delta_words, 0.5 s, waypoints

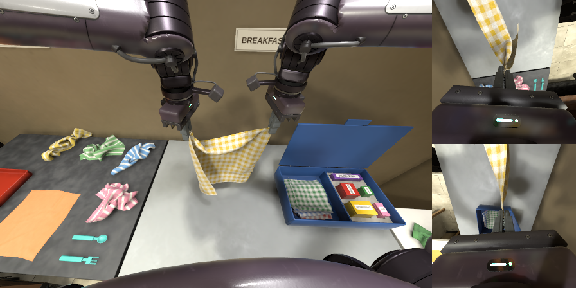R 171 300 329, 0 100 0, -11 0 99, 2. L -84 299 299, -1 100 0, -31 0 -95, 2. Base. Head -5 48. Camera 676, 0 75 66, 100 0 0

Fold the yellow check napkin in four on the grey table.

R right 2 tipaway 0 close 2 L left 1 up 1 ccw 21 close 1
